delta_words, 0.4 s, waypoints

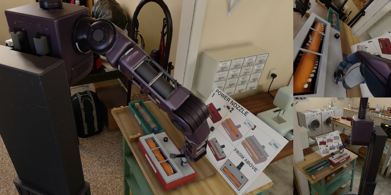R 197 783 669, 0 100 0, 9 0 100, 16, tips 13 24 104, 20 53 105, 5 53 105, -9 36 47, -18 35 42. Base. Camera 854, 2 56 83, 100 -4 0

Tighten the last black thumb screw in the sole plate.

R up 1 cw 37 close 15t502517494i498492498m500493497r500500500l500500500 B500500500
